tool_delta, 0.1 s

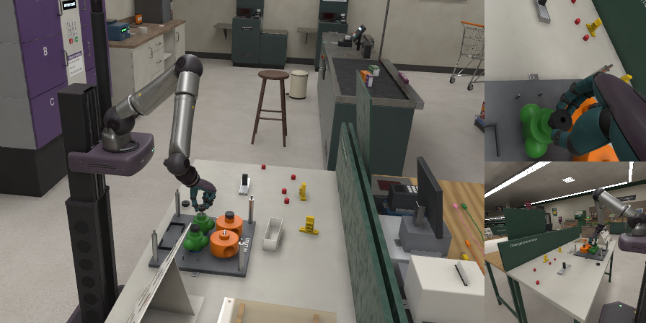R -119 839 1477, -1 100 0, 73 0 68, 25, tips 14 25 124, 24 65 125, 6 65 125, -10 43 56, -22 42 51. Base. Camera 964, 1 40 91, 100 -4 0

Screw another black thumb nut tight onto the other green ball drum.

R499501508500500500485t502520495i499490497m500491497r500500500l501499501 B500500500
